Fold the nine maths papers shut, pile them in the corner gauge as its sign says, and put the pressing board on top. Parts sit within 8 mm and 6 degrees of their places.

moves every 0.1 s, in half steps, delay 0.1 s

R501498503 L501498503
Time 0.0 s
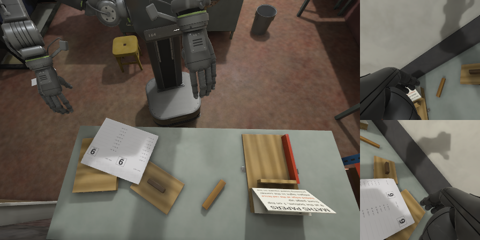C566 R397620327500600500524500403080t513490603i518589604m503590605r489590602l476588586e359563416 L502588319500600500475500597081t513510603i518411604m503410605r489410602l476412586e542548403

R501494503 L501494503
R501482503e499486497 L501484503e499486497
R501466503e501468498 L503468504e501468498
R503450504e501452498 L503450504e500454500
R503438504e500448500 L503438504e498450499
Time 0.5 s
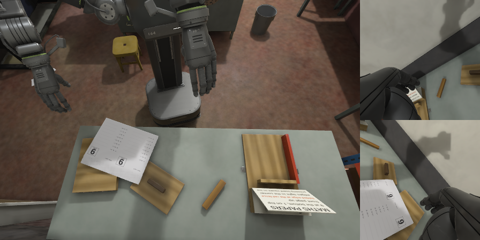C566 R397616327500600500524500403080t513490603i518589604m503590605r489590602l476588586e359559416 L502583319500600500476500597081t513510603i518411604m503410605r489410602l476412586e542543403

R503436504e500448500 L501436503e496448498
R501440503e499448497 L501442503e498448499
R501444503e499448497 L501444503e499448497
R501448503e499448497 L503448504e501448498
R501448503e499448497 L503448504e499448497
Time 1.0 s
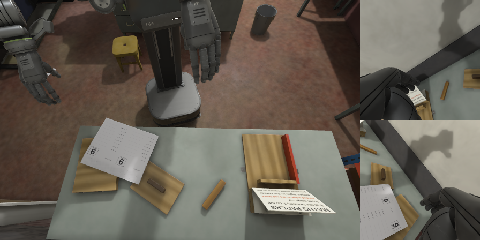C566 R397603327500600500524500403080t513490603i518589604m503590605r489590602l476588586e359547416 L502570318500600500476500597081t513510603i518411604m503410605r489410602l476412586e542532403

R501446503e501448498 L503446504e498448499
R501446503e501448498 L501446503e498450499
R501450503e499450497 L501450503e499450497
R501458503e500448496 L501460503e502450496
R501472503e500462496 L503474504e501464498
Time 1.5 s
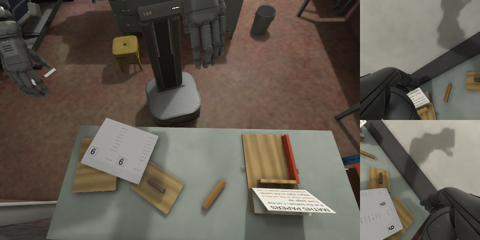C566 R397592327500600500524500403080t513490603i518589604m503590605r489590602l476588586e359536416 L502559319500600500475500597081t513510603i518411604m503410605r489410602l476412586e542520402

Re500480496
R504496502
hold
hold
hold
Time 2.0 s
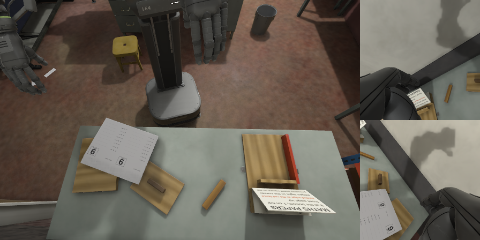C566 R397591327500600500524500403080t513490603i518589604m503590605r489590602l476588586e359533415 L502558319500600500476500597081t513510603i518411604m503410605r489410602l476412586e542518403

B500499500
B499491500
B497478500
B495464500
R486502502 B494455500
B493452500
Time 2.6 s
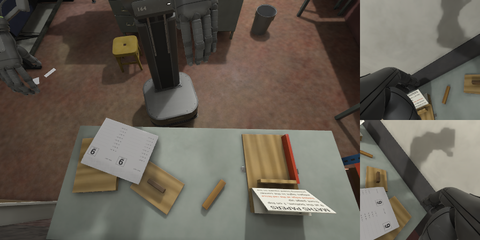C566 R388590326500600500524500403080t513490603i518589604m503590605r489590602l476588586e345533414 L493558318500600500475500597081t513510603i518411604m503410605r489410602l476412586e528518401

B493456500
B495464500
B497477500
hold
hold
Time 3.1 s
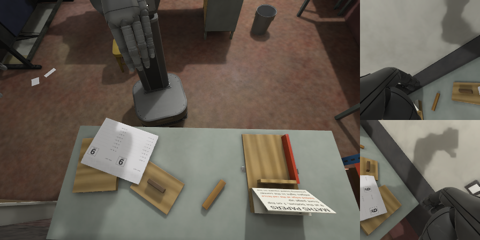C566 R366591324501600500524500403080t513490603i518589604m503590605r489590602l476588586e329532412 L471558315500600500475500597081t513510603i518411604m503410605r489410602l476412586e513518400

hold
hold
hold
hold
hold
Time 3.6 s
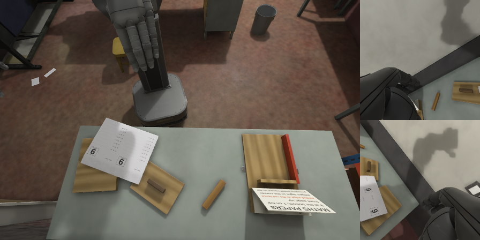C566 R368591324500600500525500403080t513490603i518589604m503590605r489590602l476588586e329533412 L472558315500600500476500597081t513510603i518411604m503410605r489410602l476412586e513518399

hold
R504498502499498502500
R493500496496488507500t500506501i500494501m500494500r500494500l500496502 L503498504
R481502489496478513500t500511501i500489501m500488500r500488500l500491504
R473504482493470519500t500511501i500487501m500488500r500488500
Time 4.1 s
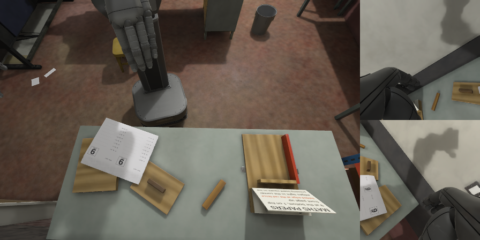C566 R367591323498600499528500404080t513493604i518585605m503586605r490586602l476585587e328535412 L473558315500600500475500597081t513510603i518411604m503410605r489410602l476412586e513518399

R472506480492464521500t500512500i500489500m500488500r500489500l500495503
R474508481491462522500t500511500i500489500m500488500r500488500l501493502
R477510482490462524500t500512500i500490500m500488500r500488500l501488502
R477510484490462526500t500512500i500489500m500488500r500488500l500484501
R478512485490462526500t500511500i500490500m500490500r500490500l500487500
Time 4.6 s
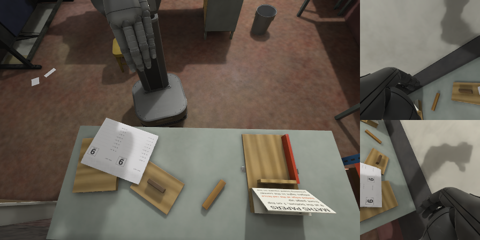C566 R360593318483598491553501415043t513511605i518567606m503566605r490567602l477570592e324542408 L472558315500600500475500597081t513510603i518411604m503410605r489410602l476412586e513518399

R480512486490462524500t500508500i500494500m500495500r500495500l500495500
R484514488490462524500t500503500i500496500m500496500r500497500l500497500
R486516489490462524500t500502499i500497499e492522489
R486516491490462524500t501510497i500493498m500496499
R488516492490462524500t500501500i500500499m500499500r500499500
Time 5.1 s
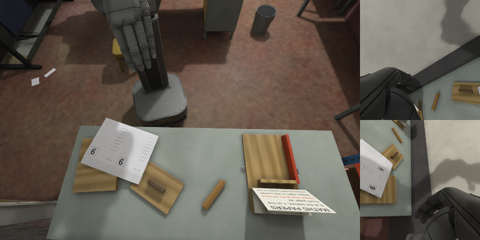C566 R356596314470593477574508434024t513521604i518557605m503558605r490559602l477560592e321548406 L472558315500600500476500597081t513510603i518411604m503410605r489410602l476412586e513518399

R488518492490462526500i500502501m500501500
R490520493490462526500
R492520494488462525500m500501500
R493520496489462523500
R495520497490462524500
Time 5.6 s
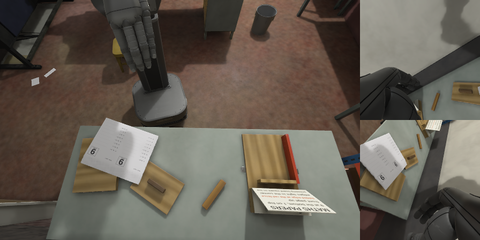C566 R353600311462583460588519457023t513522604i518558606m503558605r490558602l477560592e320553405 L472558315500600500476500597081t513510603i518411604m503410605r489410602l476412586e513518399

R494522499490462524500
R496522498490462524500
R496524500489462523500
R497524501488462525500
R497524501488462525500
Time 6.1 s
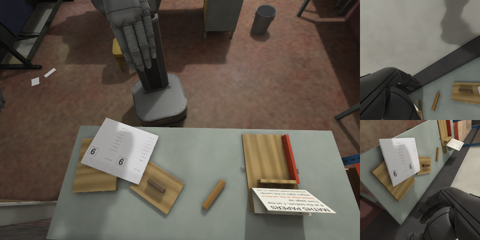C566 R351605310463573443593533481023t513521604i518558606m503558605r490558602l477560592e319556406 L472558315500600500475500597081t513510603i518411604m503410605r489410602l476412586e513518399

R499524502488462525500
R498524504489462523500
R500524504489462523500
R499524506488462525500
R501524507488462525500
